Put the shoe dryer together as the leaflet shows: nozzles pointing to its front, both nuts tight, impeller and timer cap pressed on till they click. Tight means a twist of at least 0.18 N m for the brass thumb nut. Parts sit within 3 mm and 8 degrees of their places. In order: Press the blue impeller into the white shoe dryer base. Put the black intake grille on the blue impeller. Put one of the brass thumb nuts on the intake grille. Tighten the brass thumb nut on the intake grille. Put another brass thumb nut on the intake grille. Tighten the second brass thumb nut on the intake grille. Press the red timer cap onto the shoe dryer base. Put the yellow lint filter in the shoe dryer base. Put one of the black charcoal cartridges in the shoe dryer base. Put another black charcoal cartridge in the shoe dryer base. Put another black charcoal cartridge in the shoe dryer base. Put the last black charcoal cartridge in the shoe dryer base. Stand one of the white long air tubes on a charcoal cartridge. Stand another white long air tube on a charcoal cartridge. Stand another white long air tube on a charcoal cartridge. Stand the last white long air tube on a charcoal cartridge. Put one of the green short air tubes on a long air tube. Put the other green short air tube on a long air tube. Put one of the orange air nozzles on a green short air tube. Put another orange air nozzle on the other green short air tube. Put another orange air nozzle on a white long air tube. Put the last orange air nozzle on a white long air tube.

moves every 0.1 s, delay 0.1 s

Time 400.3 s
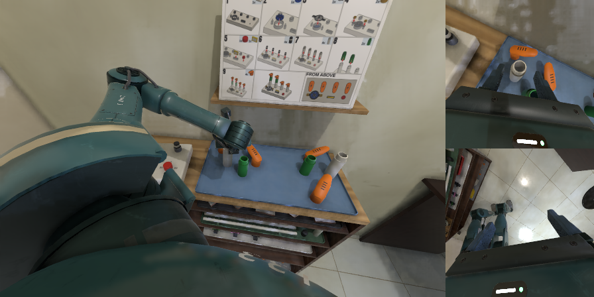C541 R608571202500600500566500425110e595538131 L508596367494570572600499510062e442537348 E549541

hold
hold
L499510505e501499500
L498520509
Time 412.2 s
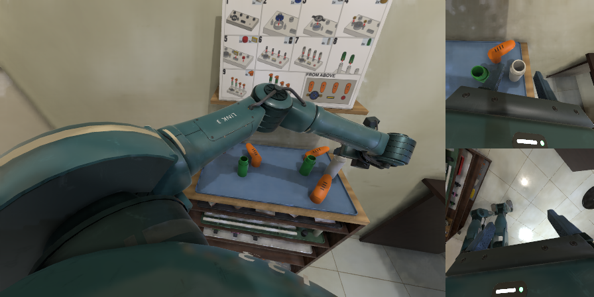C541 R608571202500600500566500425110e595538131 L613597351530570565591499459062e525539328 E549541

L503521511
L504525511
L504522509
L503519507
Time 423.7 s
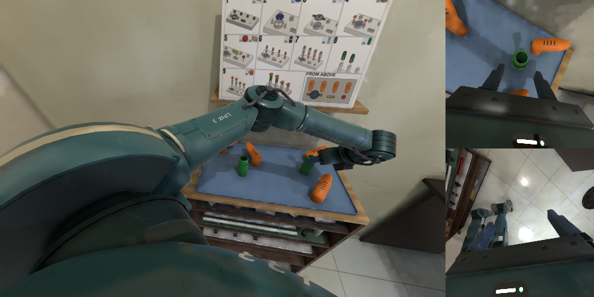C541 R608570202500600500566500425110e595538131 L591606351495583556600500510062e521541332 E549541

hold
hold
L499509507
L499518514
L498523516
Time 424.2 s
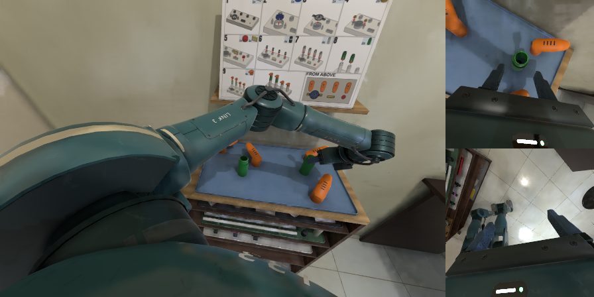C541 R608570202500600500566500425110e595538131 L591608353495583556600499510062e521544332 E549541

L499520514
L499516511
L499514509
L499512508
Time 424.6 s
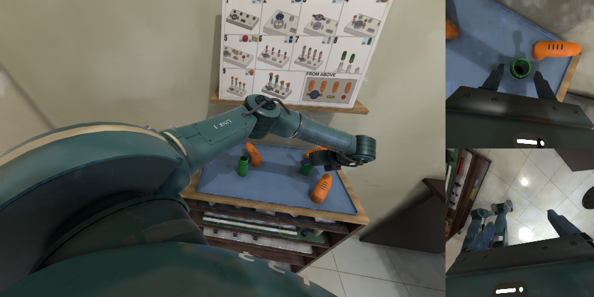C541 R608570202500600500566500425110e595538131 L590616359495583556600499510062e521548331 E549541

L499510506
L500505504
hold
hold
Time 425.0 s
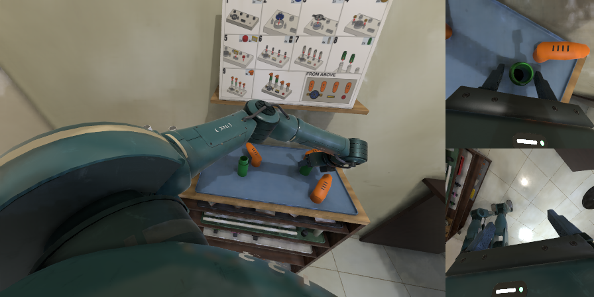C541 R608570202500600500566500425110e595538131 L590619361495583556600499510062e521550331 E549541

L500500500500500500472
hold
hold
hold
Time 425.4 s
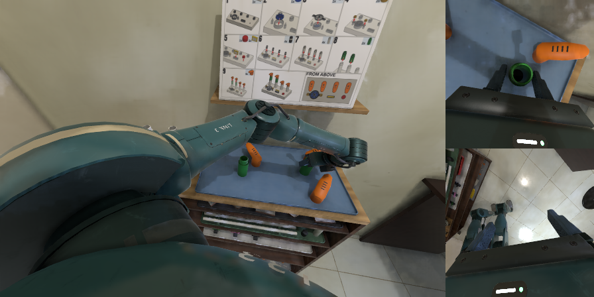C541 R608570202500600500566500425110e595538131 L590619361495583556600499510048e521550331 E549541

hold
hold
hold
L500500500500500500490
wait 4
L498494499
L493487497501500500500
L484484494
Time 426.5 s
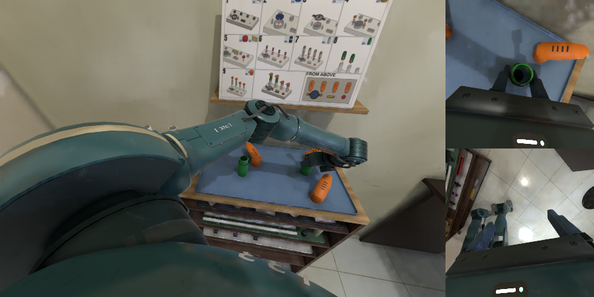C541 R608570202500600500566500425110e595538131 L590618361495583556600499510040e521549331 E549541

L472487491502500500500
L461486490502500500500
L452485490502500501500
L449481493502500501500
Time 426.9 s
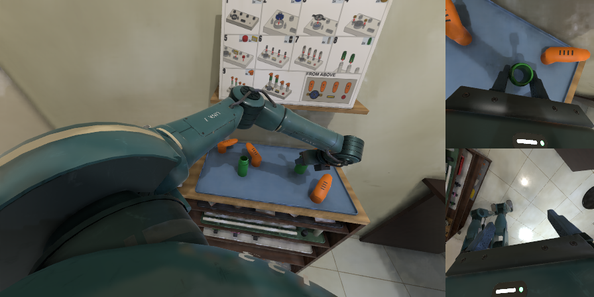C541 R608570202500600500566500425110e595538131 L579612357496581558600498509040e511543340 E549541

L449479496e459481520
L450476501500500501500e455480518
L450473504e452479515
L450473506499501501500
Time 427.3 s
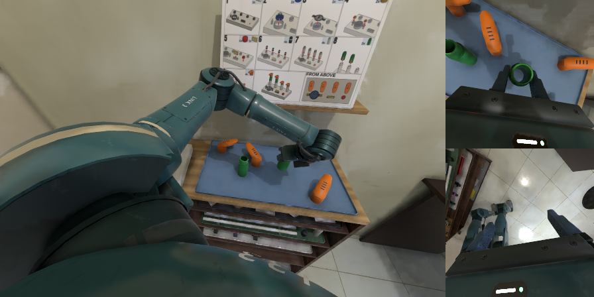C541 R608571202500600500566500425110e595538131 L558604356496580560600499508040e493536349 E549541

L450475507
L450477508499501500500
L448478509
L448481509499501501500
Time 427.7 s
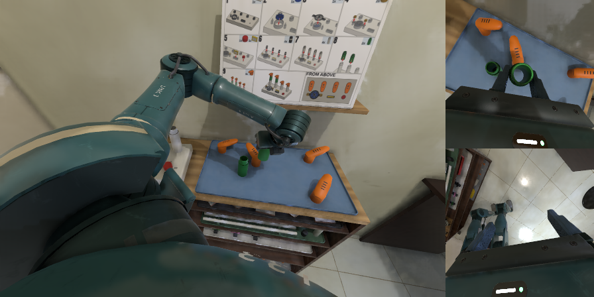C541 R608571202500600500566500425110e595538131 L537593359497580559600499506040e470530352 E549541

L448483508
L447485508499500501500
L446486508498500500500
L447488509498501500500
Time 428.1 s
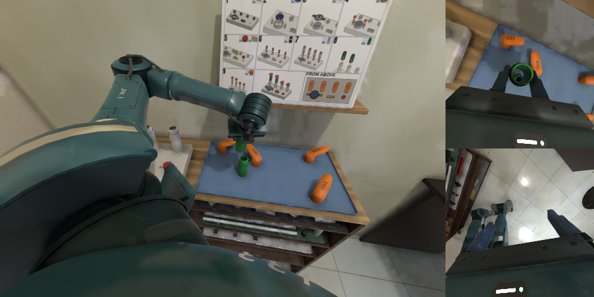C541 R608571202500600500566500425110e595538131 L513584363498581558600499505040e437533346 E549541

L447488509
L446488509499501500500
L446489508
L446490508499501501500e458532455
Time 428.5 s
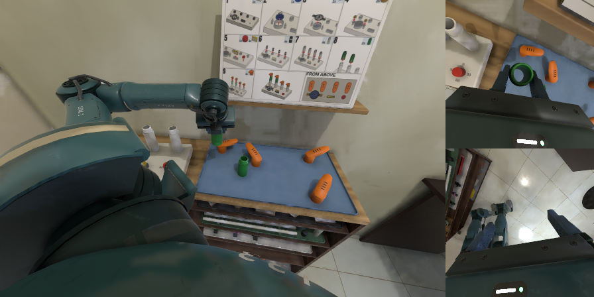C541 R608571202500600500566500425110e595538131 L490579366500582557600498503040e413544330 E549541

L446490507
L446490507500501500500
L446491508500501500500
L446492508e484524457
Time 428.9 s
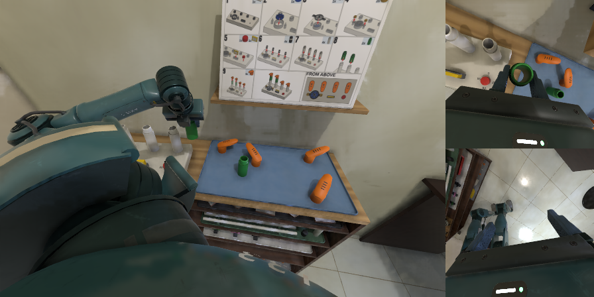C541 R608570202500600500566500425110e595538131 L468575369500583556600499501040e400556310 E549541

L446492508500501501500e489522461
L447493509e492517466
L445494510500501500500e494512470
L446496511500501500500e496511475
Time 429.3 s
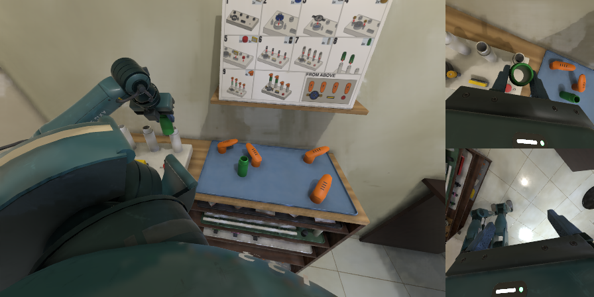C541 R608571202500600500566500425110e595538131 L448572373501583556600499500040e397563298 E549541

L445497511500501501500e497507479
L446498511501501501500e498504484
L446499511501501500500e499502489
L446499512500501500500e499501493
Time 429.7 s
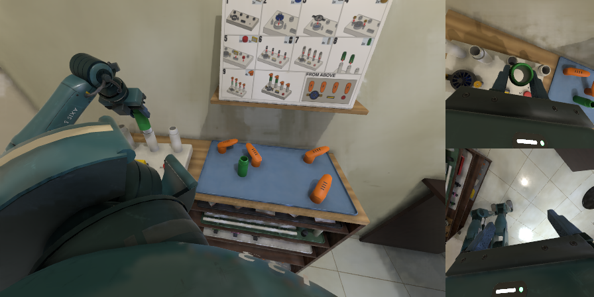C541 R608571202500600500566500425110e595538131 L422570378502582557600499498040e396566288 E549541

L446499512500501500500e499498497
L446500512501501501500e498495499
L447500512501501501500e498494503
L447501512500501501500e499493508
